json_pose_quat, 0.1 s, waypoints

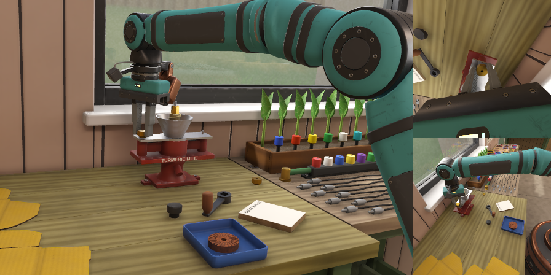R 842 327 135, 0 0 -100, 77 64 0, 23. Camera -184 552 372, 91 -34 -23, -34 -94 7
{"arm": {"position": [0.842, 0.327, 0.135], "rotation": [0.002, 0.427, 0.904, 0.001], "gripper": 0.023}}

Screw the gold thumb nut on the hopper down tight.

{"arm": {"position": [0.842, 0.327, 0.134], "rotation": [0.001, 0.424, 0.906, 0.000], "gripper": 0.035}}
